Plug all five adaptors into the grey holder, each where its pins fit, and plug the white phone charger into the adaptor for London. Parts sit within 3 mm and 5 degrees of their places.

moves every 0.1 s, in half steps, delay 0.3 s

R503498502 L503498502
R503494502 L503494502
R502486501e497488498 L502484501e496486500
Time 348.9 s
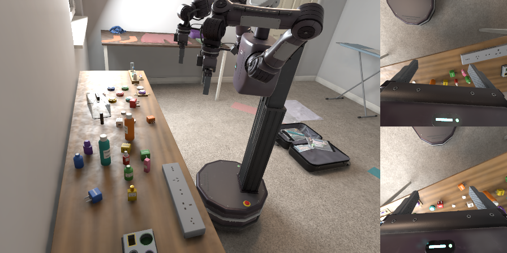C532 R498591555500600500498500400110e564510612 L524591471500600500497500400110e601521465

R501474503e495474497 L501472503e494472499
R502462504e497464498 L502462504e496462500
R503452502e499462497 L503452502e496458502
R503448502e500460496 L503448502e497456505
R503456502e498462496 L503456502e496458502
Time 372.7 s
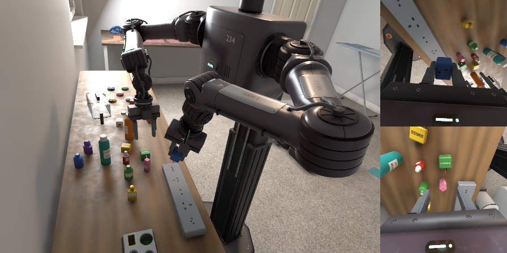C532 R471640445507599486591499542058e447556525 L503626403481595525404476518031e561548327

R501544515512504506500 L520552499482458482500e419488535
R502524508 L514540498484466485500e430482534
R502510504503502501500 L508526498491478491500e454480524
L504514500496488495500e475490517
L504504500497494499500e488496508
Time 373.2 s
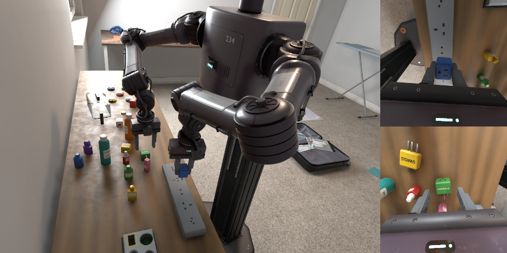C532 R470657453501600500593500536058e447564520 L509643403497600504403498477031e539551335

hold
L502498499
hold
hold
hold
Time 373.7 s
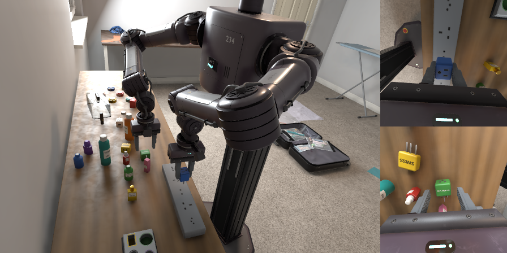C532 R470658453500600500593500536058e447565519 L510646403500600499405500469031e531548339

hold
R504498498
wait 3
R502504499 L503506501
R500512500 L503516501
R500518500499498503500 L502526499
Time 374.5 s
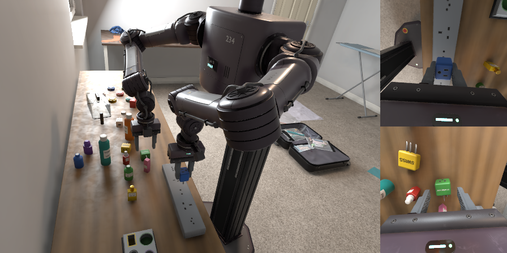C532 R470658453500600500593500536058e447565519 L510646403500600500405500469031e531548339

R501524497 L502532499
R501530497 L504536500
R502532499e501508493 L503536501502500499500
R501528502 L502528499
R501522502 L502520499
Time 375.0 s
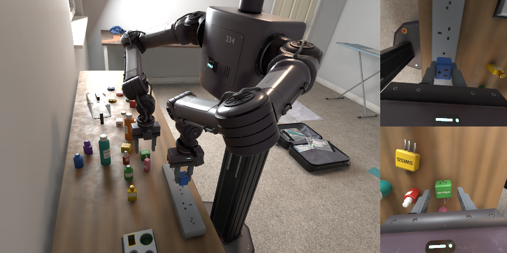C532 R470663453499600500593501537058e448568518 L510652403500600499405500469031e531553340

R503516501 L502512499
R502510499 L503506501
L503502501
hold
R503498501500500500460
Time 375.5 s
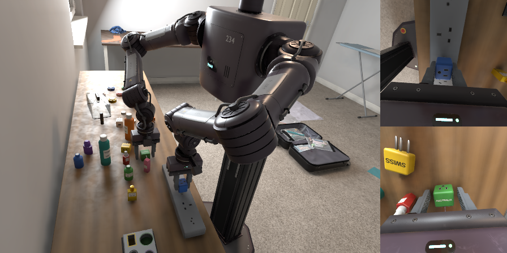C532 R470670453499600500593501537058e448569517 L510659402501600500405501469031e532556340

R503498501500500500460
R503500501500500500460
hold
R502498499500500500460
R502498499500500500462
hold
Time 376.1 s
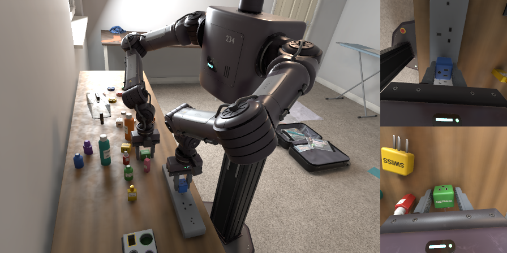C532 R470670453499600500593500536043e448570517 L510659402500600500405500469031e532556340

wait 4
R501488502 L503508501
R501474502 L503516501
R502456499 L503522501
R502442499500498500500 L503526501
R502434499497492499500 L504530500
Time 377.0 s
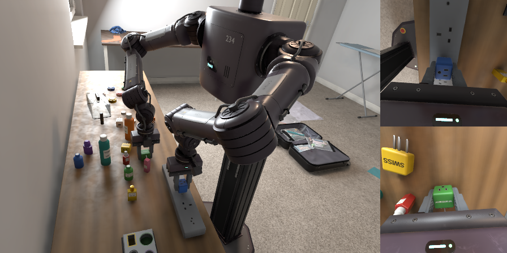C532 R470670453500600500593500537037e448569517 L510659403500600500405500469031e532557340

R503432496497482499500 L504536500
R502442490495470498500 L504532500
R500454487492460497500e494472512 L504530500
R502464481489450496500 L504520500
R503470479488444497500 L504510500500500500523
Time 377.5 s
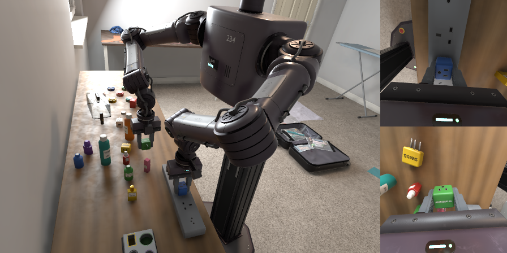C532 R470654452500600498590501543037e447563520 L510662403500600500405500469031e532558341

R504472476487442500500 L503504501e495496503
R506474475485444501500 L503500501
R507474474484444503500 L503498501
R507474474484444503500
R507476474484444503500
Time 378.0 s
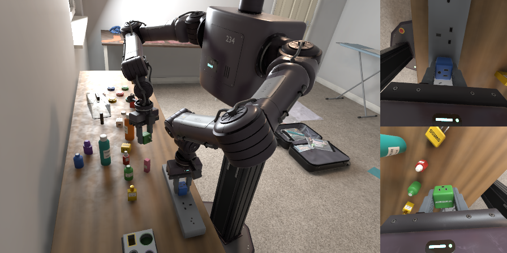C532 R470644447505599489560506580037e446558523 L510663403500600500405500469037e532558341

R505478473483444506500 L502498499
R504478471482444509500 L502492499
R507478472480444510500e499488503 L502484499
R508478471480446510500e498488501 L502468499
R508478471480446510500e498492496 L500452500503504501500
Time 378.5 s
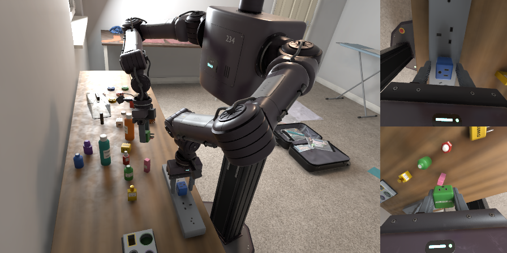C532 R471637440511597478510521597037e447555525 L510662403500600500405500469054e532558341

R507480472479446512500 L497438499507514505500
R506480471477446513500 L495430498509522509500
R508478470478448515500 L491430495513532514500
R508480470478448515500 L486434494518540518500
R509480469477448516500 L480436492519544522500
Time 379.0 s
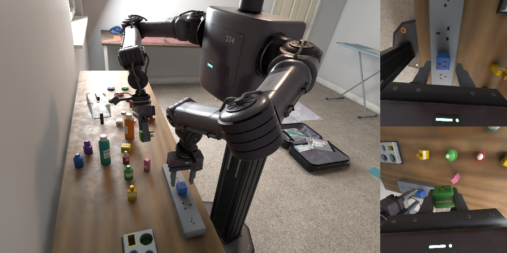C532 R473632432517593467457537583037e446553526 L509652402498600503403499474054e534551338

R509480469476448518500 L478436491518546524500
R508482471476450520500 L475438490516548528500
R508482471476452518500 L473438491514546529500e581474483
R508482470475452521500 L473440491513544531500e573480494
R508484471473452522500e496498491 L469440491512544534500
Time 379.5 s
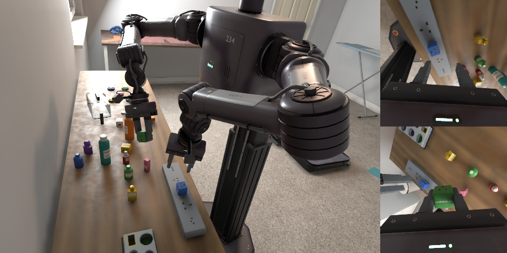C532 R474626423522587457419541541037e446552525 L504633400485596522402482510054e555541328

R511484472473452522500 L468440493512544534500
R508482470472454525500 L462442496509542538500
R510488471472454525500 L459454502508538539500
R511488472472456525500 L455464508508536539500
R511490477476464523500 L462478514505530533500
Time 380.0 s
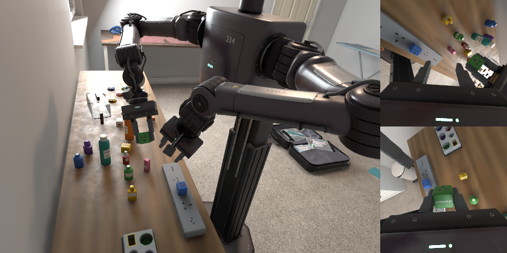C532 R476622415527581448404526490037e445551523 L496616397470585543425451545054e575537326

R509492482482472518500 L469488515505522529500
R508494489487482511500 L481498516502516519500
R506496495492490506500 L492502511501508511500
hold
L501500502
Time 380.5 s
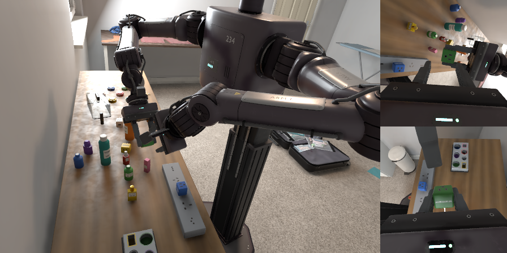C532 R479619407532574441412499452037e444552521 L484607399460570559462429559054e578539326

hold
hold
L499504507
L495510513
L490516520500502500500
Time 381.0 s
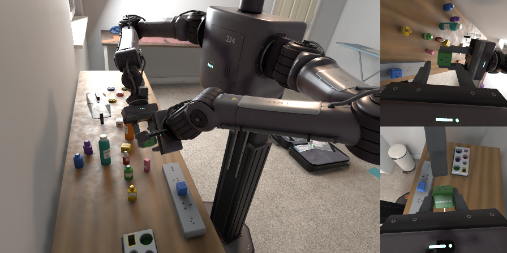C532 R479619406533573440415495448037e444552521 L483608401459568561467427560054e577539326

L484524528
L482528531
L483530528
L487524524
L491516518498500501460
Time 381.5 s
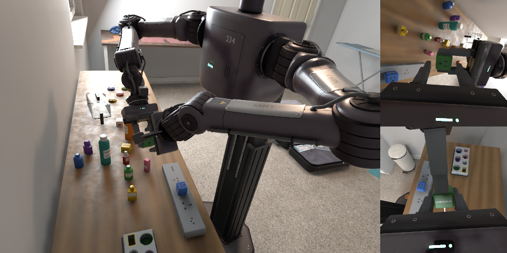C532 R479619406532573440415495448037e444552521 L480612405459568561468427560054e571541326

L496508511498500501460
L500502504501500502460
hold
L502500499500500500460
L503500501500500500462
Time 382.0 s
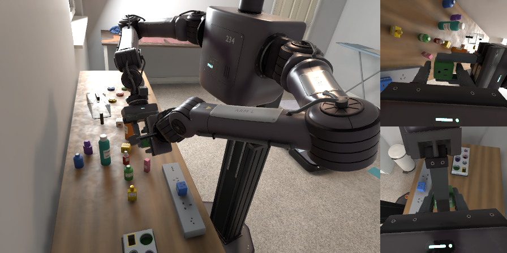C532 R479619406533573440415495448037e444552521 L477618410459568561468427561054e563544326

hold
hold
R503498501501500502521
hold
hold
hold
